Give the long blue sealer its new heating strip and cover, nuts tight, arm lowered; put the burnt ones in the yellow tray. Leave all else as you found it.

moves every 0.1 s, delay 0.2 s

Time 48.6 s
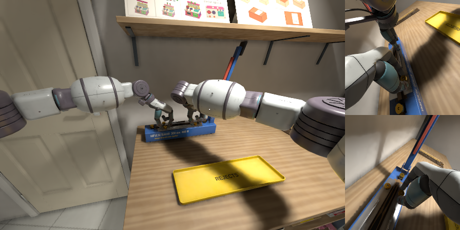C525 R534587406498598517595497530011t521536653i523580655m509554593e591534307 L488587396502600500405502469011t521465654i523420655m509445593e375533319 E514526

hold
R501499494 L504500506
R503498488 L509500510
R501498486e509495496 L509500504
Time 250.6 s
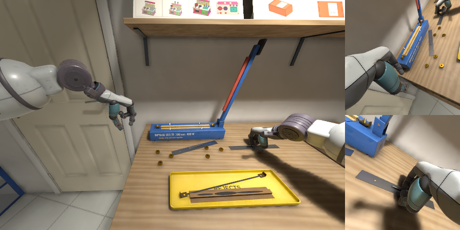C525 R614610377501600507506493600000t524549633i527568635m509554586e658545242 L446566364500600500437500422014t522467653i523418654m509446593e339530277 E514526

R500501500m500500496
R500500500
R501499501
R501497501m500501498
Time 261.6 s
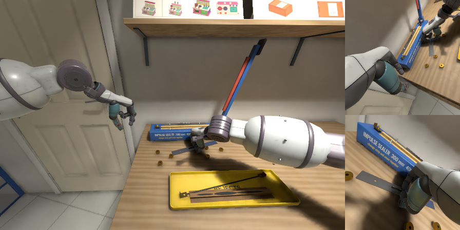C525 R532610376497599511479489597000t524546633i527570636m509554593e634547279 L446566364500600500437500422014t522467653i523418654m509446593e339530277 E514526

Rt501503498i501496498
Rt502510494i502489493m500500497
Rt503517490i503483489m500499496
Rt503518489i504483488m500500496
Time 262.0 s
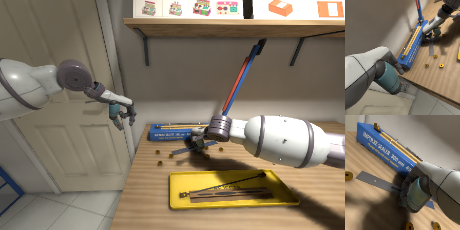C525 R532610376497599511479489597000t524548633i527568635m509555592e634548278 L446566364500600500437500422014t522467653i523418654m509446593e339530277 E514526

Rt503519489i504482488m500500496
Rm500500496
Rm500500496
Rm500500496
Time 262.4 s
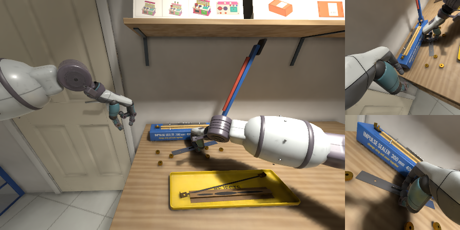C525 R532610376497599511479489597000t524548633i528568635m509554586e634548279 L446566364500600500437500422014t522467653i523418654m509446593e339530277 E514526

R500500500
Rm500500496e500495500
R500499500
R500497500
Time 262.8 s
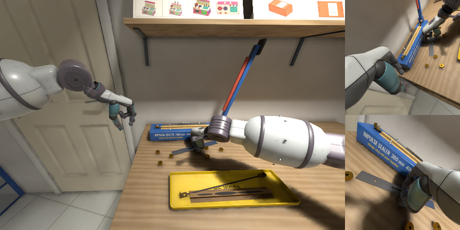C525 R532610376497599511479489597000t524548633i528567635m509554582e634547279 L446566364500600500437500422014t522467653i523418654m509446593e339530277 E514526

R500496500m500501498
R500494500
R500494500
R500493500
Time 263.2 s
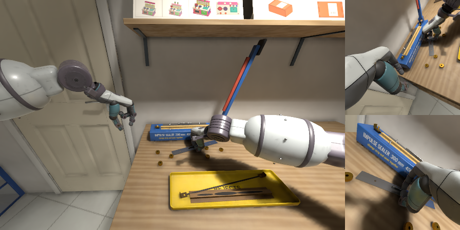C525 R532609376497599511479489597000t524548633i528568635m509555579e634546278 L446567364500600500437500422014t522467653i523418654m509446593e339530277 E514526

R500493500
R500492500
R500493500
R500495500
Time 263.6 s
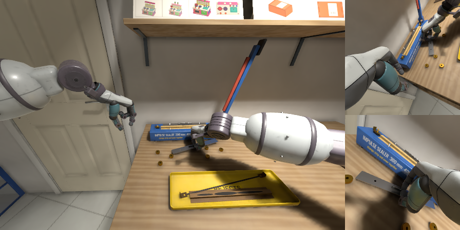C525 R532606376497599511479489597000t524548633i528568635m509555579e634545278 L446567364500600500437500422014t522467653i523418654m509446593e339530277 E514526

hold
hold
R500498500
R500493500
R500486500
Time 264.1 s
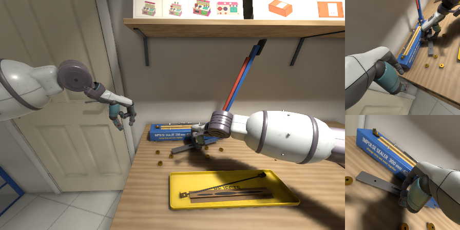C525 R532605376497599511479489597000t524548633i528568635m509555579e634544278 L446567364500600500437500422014t522467653i523418654m509446593e339530277 E514526

R499478501500501500500
R498471503500502500500e497483503
R496464506500505500500e492477507
R493459511500508500500e486476512
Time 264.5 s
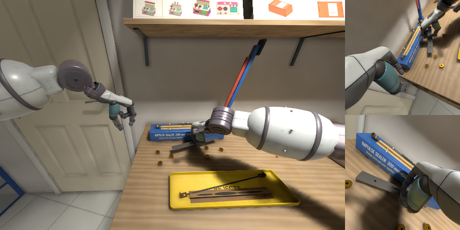C525 R531598376497599511480489597000t524548633i528568635m509555579e633540279 L446567364500600500437500422014t522467653i523418654m509446593e339531277 E514526

R488462519500511500500e478478519
R482471526500511500500
R479485531500510500500
R479498531500509500500
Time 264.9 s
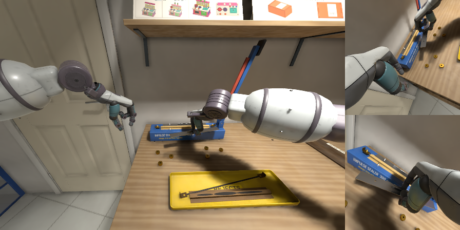C525 R528583383498599511492489599000t524548633i528568635m509555579e625532286 L446567364499600500437500422014t522467653i523418654m509446593e339531277 E514526

R484509525500508500500
R490514517501506500500e481503514
R495513509501504500500e489503508
R497508504501502500500
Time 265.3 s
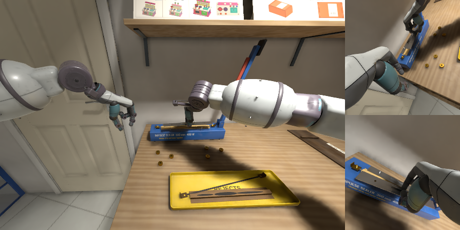C526 R520583394499600510505490599000t524549633i528568635m509555578e614532295 L446567364500600500437500422014t522467653i523418654m509446593e339531277 E514526

R499504501
R500502500
hold
hold
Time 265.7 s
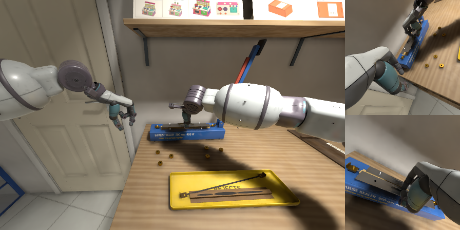C525 R519586396499599511507489599000t524549633i528568635m509555578e612533296 L446567364500600500437500422014t522467653i523418654m509446593e339530277 E514526

hold
R500501500
R500503500
R501505500500501499500
R501505500
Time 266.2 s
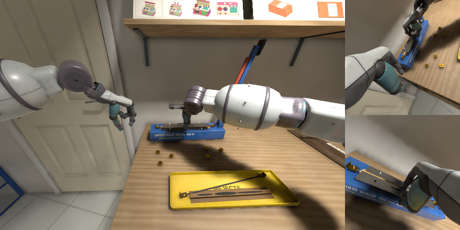C525 R519587396499599511507489599000t524549633i528568635m509555578e613534296 L446567364500600500437500422014t522467653i523418654m509446593e339530277 E514526

R500505500500500500500
R499505500
R500505500
R500505500
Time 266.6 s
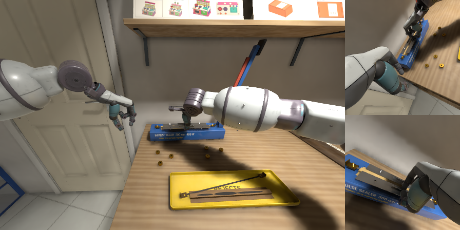C525 R519589396500599511508489599000t524549633i528568635m509555578e612535296 L446567364500600500437500422014t522467653i523418654m509446593e339530277 E514526

R500505500
R500504499
R500503499
R500503500
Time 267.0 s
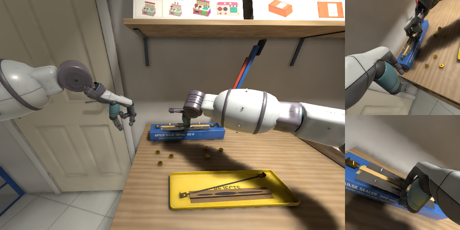C525 R519592396500599511508489599000t524549633i528568635m509555578e612536296 L446567364500600500437500422014t522467653i523418654m509446593e339530277 E514526

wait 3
Rt502510495i502490495
Rt500501500i500499500
Rt500499500i500501500
hold
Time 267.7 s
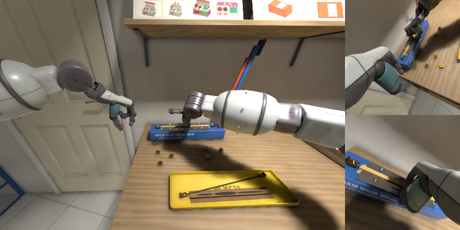C525 R519592396500599511508489599000t524548633i528567635m509555578e612537296 L446567364500600500437500422014t522467653i523418654m509446593e339531277 E514526

Rt500499500i500502500
Rt500499499
Rt500499499i499502500
Ri499502500
R500498500
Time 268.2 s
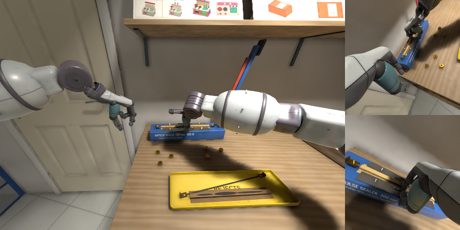C525 R519592396500599511508489599000t524546633i527569635m509555578e612537296 L446567364500600500437500422014t522467653i523418654m509446593e339531277 E514526

R500491500i499502501
R500482502499499500500i500502501m500499502e497487501 L500500500500499500500
R499473504497498500500t500500501i500501500m500499507
R498473508495497500500m500498509 L499500500
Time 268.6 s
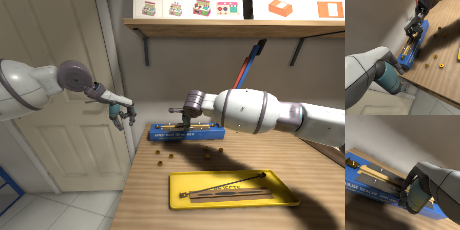C525 R519589396500599511507490599000t524546632i527571636m509555579e612535296 L446567364500600500438500422014t522467653i523418654m509446593e339530277 E514526

R497480515494496500500m500499509 L499501500
R497489517495496499500m499500507 L499501501500500499500
R497495514496498500500 L500501501
R498498508498499500500
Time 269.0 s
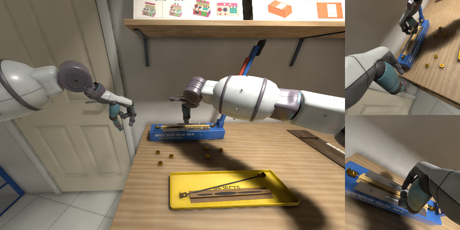C525 R518580401500600503502497600000t524546633i527572635m509553590e607530299 L445567364500600500438500422014t522467653i523418654m509446593e338531277 E514526

Rm500501501
R500500500m500501501
hold
hold
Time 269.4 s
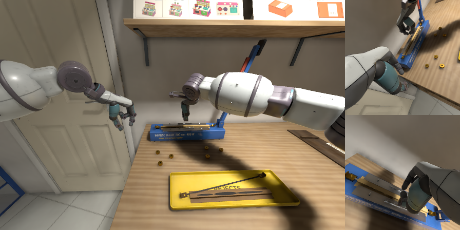C525 R518580403500600501501499600000t524546633i527572635m508554592e605530300 L445567364500600500438500422014t522467653i523418654m509446593e338531277 E514526

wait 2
R500500500 B500501499
R499500501 L499500499500499500500 B499503497
R497500501500499500500 L499501498 B499505495
R496500501500498500500 L498501497500499500500 B499507494
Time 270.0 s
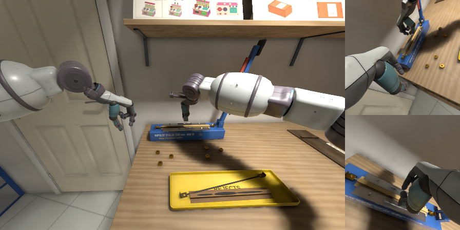C525 R517580403500600501501499600000t524546633i527572635m508554592e605530300 L445567364500600500438500421014t522467653i523418654m509446593e338531276 E514526

R496500502500498500500 L498500497500498500500 B498509492
R496501502500498500500 L498500497500498500500 B498510490
R495500501500498500500e498498501 L498500496500498500500 B498512488
R495500502500498500500e496497502 L498500496500497500500 B497513488
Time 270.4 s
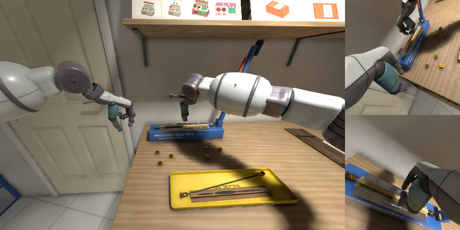C525 R516580404500600501498499600000t524546633i527572635m508554592e604531301 L445567363500600500440500420014t522467653i523418654m509446593e338531275 E514526

R494500503500497500500 L498500496500497500500 B497515487
R493498502500497500500 L498499495500497500500 B497515486
R493500501500497500500 L497500494500497500500 B497516485
R493501502500497500500 L498500495500497500500 B497516484
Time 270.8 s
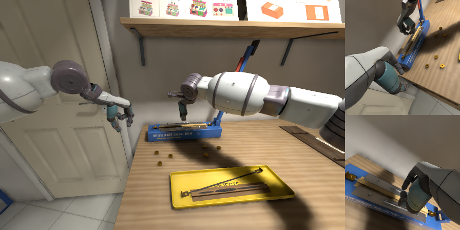C525 R514579405500600501494499600000t524546633i527572635m508554592e603530301 L444567361501600500443500418014t522467653i523418654m509446593e337532274 E514526

R493500502500497500500 L498500495500497500500 B497516484
R493500502500497500500 L498501495499497500500 B497516485
R494500502500497500500 L498501495500497500500 B497515486
R494500502500497500500 L498500495500498500500 B497514487
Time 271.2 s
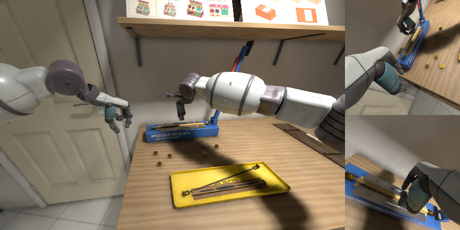C525 R510579405500600501490499599000t524546633i527572635m508555592e601531302 L443567358501600500447500415014t522467653i523418654m509446593e336532272 E514526

R495500501 L499500496500498500500 B497513487
R495500501500498500500 L500500496500498501500 B497512488
R496500501500498500500 L499500496500498501500 B498511490
R496501501 L499499497500498500500 B498509492
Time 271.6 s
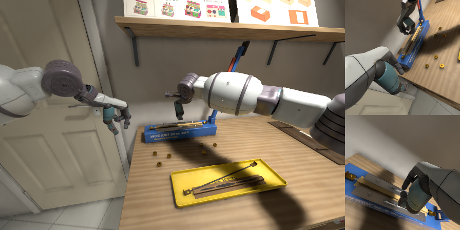C525 R508579406501600501486499599000t524546633i527572635m508554592e599531303 L442567357500600500450500413014t522467653i523418654m509446593e335533271 E514526

R497500501501499500500 L499500498 B499507493
R498500501 L500500498500499500500 B499505495
R500499500500499501500 B499503497
R500500500
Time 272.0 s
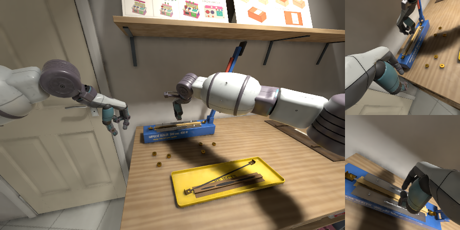C525 R507579406501600502485498599000t524546633i527572635m508555592e599531304 L442567355500600500452500412014t522467653i523418654m509446593e335533270 E514526

L500500500
hold
hold
Ri500500501
Rt501494506i498507508
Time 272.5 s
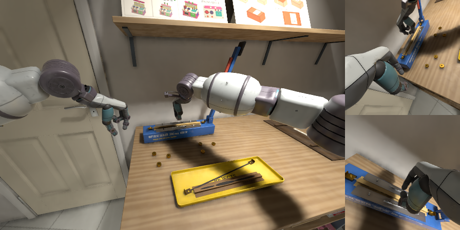C525 R507579406500600501484499599000t524546633i527572635m508555592e599532303 L442567355500600500452500412014t522467653i523418654m509446593e335533270 E514526

Rt500478517i495525518
Rt501456520i495545517
Rt499455512i497546507
Rt499464501
Rt497482497i500512497
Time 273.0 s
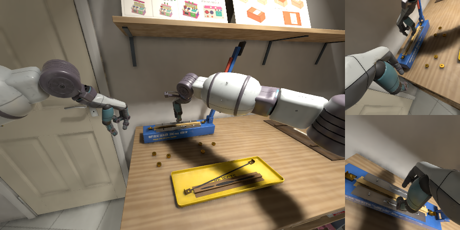C525 R507579406500600501484499599061t524505654i521617655m508555593e599532304 L442567355500600500452500412014t522467653i523418654m509446593e335533270 E514526

Rt498491498
hold
Rt500499500
R501500499t500507502i500492502 L501500500t500501500i500499500
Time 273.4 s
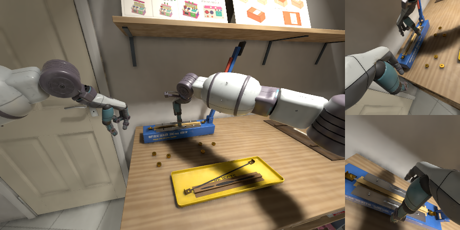C525 R507579406500600501484499599086t521486652i521629653m508555593e599532304 L442567355500600500452500412014t522467653i523418654m509446593e335533270 E514526

R507500497500501499500t500511502i500488502 L505503501500499500500
R514501493500502499500t500513501i500486501 L510506501500497500500
R523501488500503499500t500512500i500488500 L517509502500496500500
R531502484500504498500t500510499i500490500e526496485 L522512503500495500500
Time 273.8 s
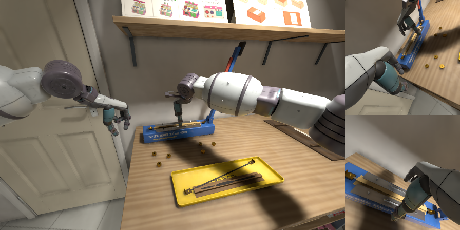C525 R510580405501600501486499599069t522497654i521617655m508555593e601532302 L444568356500600500454500411016t522468653i523417654m509446593e336532272 E514526

R540501480499505497500t500509499i500490500e531495481 L529516504499493501500
R547502476499506496500t500509500i500490500e535496477 L533519504499491501500
R550503475499507496500t500510500i500489500e535495475 L534521505500491500500
R550502474499507496500t499511500i500489500e535496473 L534522505500491500500
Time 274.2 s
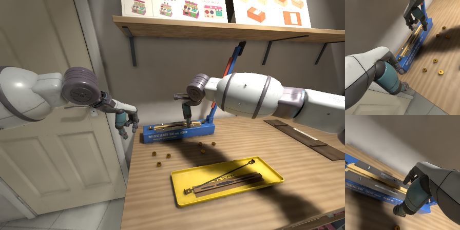C525 R526580397505600501493499600049t522509653i521603654m508555593e614530295 L455575357500600499463499407016t522468653i523417654m509446593e342528282 E514526

R549504474499507496500t500511500i501489500e533498473 L530527504500491500500
R547510475499507495500t500510500i501489500e530501474 L527529504500491500500
R540520479499507495500t500509500i501490500e523505479 L522530503500491500500
R531528484499506496500t500509500i500496500e516508485 L517529502500492500500
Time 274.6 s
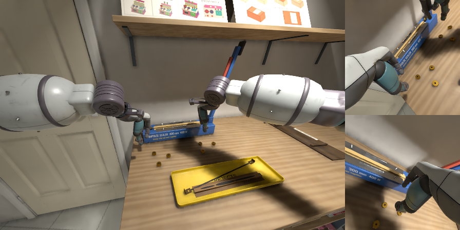C525 R547582386511599500503499600029t521522653i522589654m508555593e628529283 L468585359500600499476499403016t522468653i523417654m509446593e352525296 E514526

R521531489499505497500t500498500e509511492 L512527501500493501500
R513528493499504497500t501506499i501491499m500500499e504510497 L508522502500495501500
R507520496499503498500t500500501i500499500m500500501e501508500 L505514502500497500500
R504513498t500504500i500500501m500500501e500503500 L503509500500498500500
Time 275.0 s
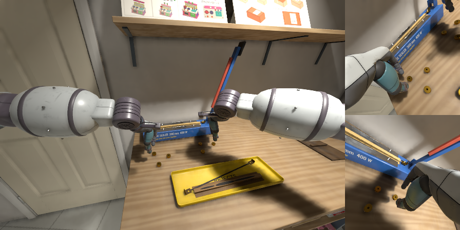C525 R557595380516599498511500599018t522529653i523581654m508555592e633534278 L474597360499600498487498401016t522468653i523417654m509446593e359526304 E514526

R501506499t500502500i500499500e500501500
Rt501515496i502486496m500500497 L501500500
Rt500502500i500501500m501500500
Rm500500501
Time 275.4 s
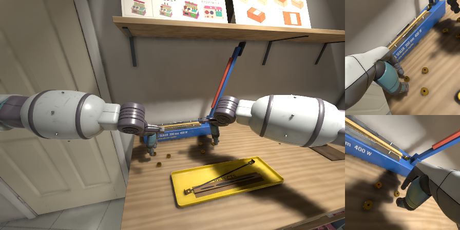C525 R558598380516599498512500599011t522534652i524578654m508555592e634535278 L475599361499600498488498401016t522468653i523417654m509446593e361526306 E514526

hold
hold
R501506503500500499500 L500507503500499499500
R501512505 L500513507
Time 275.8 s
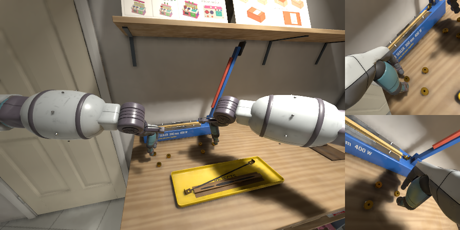C525 R558598380516599498512500599015t522533653i523583655m508555593e634535278 L475599361499600498488498401016t522468653i523417654m509446593e361526306 E514526

R500518505 L500518506
R500517503 L500517503
R500513500 L500513500
R500506499 L500507500500500500500e501506502
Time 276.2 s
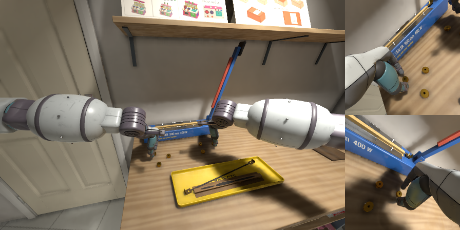C526 R558604382517599498512500599015t522533653i523583655m508555593e633538279 L475605362500600498489498401016t522468653i523417654m509446593e362528307 E514526

hold
R500502500
hold
R500502500500501500500 Li500500501
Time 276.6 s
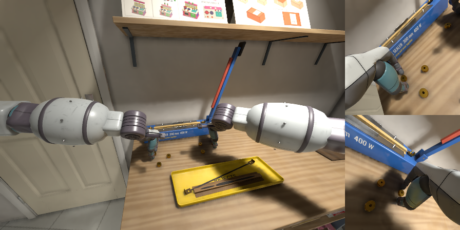C525 R558605382517599498512500599016t522533653i523583655m508555593e633539280 L475606363500600499489499401016t522468653i523417654m509446593e362530307 E514526

Ri499500500
R500502501500500500500
hold
hold
R500503500
Li500499500
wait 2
Rt500503500i500497500 Lt500496500i500504500
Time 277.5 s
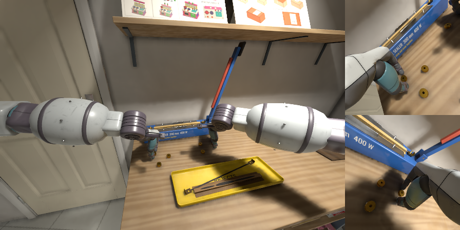C525 R558605382517599499513499599016t521533653i523583655m508555593e633540280 L475606363500600499489499401015t522468653i523417655m509446593e362530307 E514526

Rt500505500i501495500 Lt500495500i501505500
Lt500495500i501506500
Rt500504500i501494500 Lt500495500i501507500
Rt500504500i501493500 Lt500495500i501507500
Rt500504500i501493499 Lt500495500i501508499
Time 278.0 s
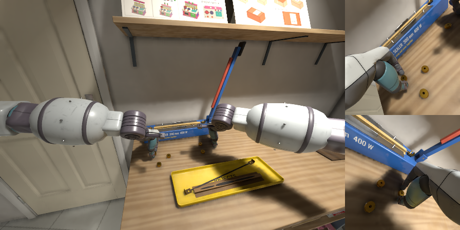C525 R558605382517599499513499599010t522538653i523581655m508555593e633539280 L475606363500600499489499401009t522462653i523420656m509446593e362530307 E514526

Rt500504500i501491499 Lt500499500i501505499
Rt500503499i501493498m500500499 Lt500493498i501511497m500500499
Rt501510497i502487496m500500496 Lt501487496i503517495m500501496
Rt501516495i503481494 Lt502482494i504520493
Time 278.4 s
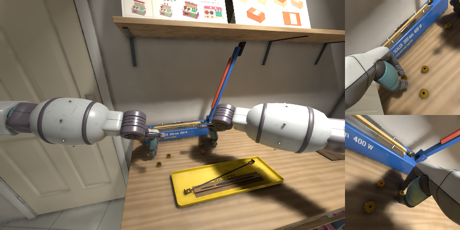C525 R558605382517599499513499599006t522539654i523577656m508555593e633539280 L475606363500600499489499401006t522460654i523422656m509446592e362530307 E514526

R500502500t501518494i503481494m500500496 L500502499i503520493m500500496
R500500500i503481494m500500496 L500500499t502482494i503521493m500500496
R500498499t502517495m500500496 L500498499m500500496
R500495499m500500496 L500494500i503519494m500500496
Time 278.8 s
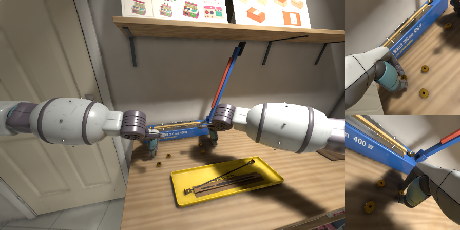C525 R558605382517599499513499599005t521541653i523576655m508555588e633539280 L475606363500600499489499401004t521459653i524424655m509446587e362530307 E514526

R500493500t502512497i502486496m500500496 L500493500
Rt502507498i501491497m500500496 Li503520494m500500496
Ri501491498m500500496
Rt502508498m500500496
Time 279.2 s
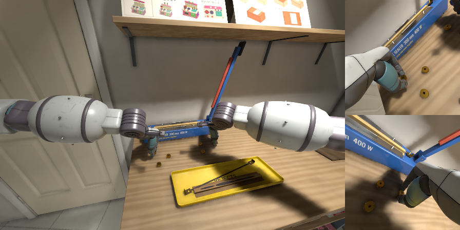C525 R558603382517599498513499599005t521540653i524576655m508555583e633539279 L475604363500600498489498401004t521459653i524424655m509446583e361529307 E514526

Rm500501497 Lt504482494m500499498
R500496501 L499496501
R499491502e499493501 L499490502
R498483504e497488502 L498482504t503482495m500499499
